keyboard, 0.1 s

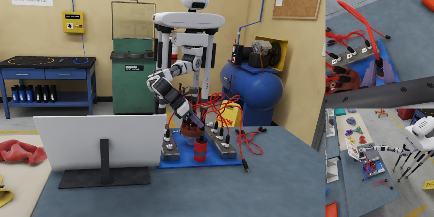R 174 422 1018, 74 68 -3, -3 -1 -100, 16. Base. Camera 605, 1 33 94, 100 -4 0

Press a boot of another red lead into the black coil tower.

> f4 x7
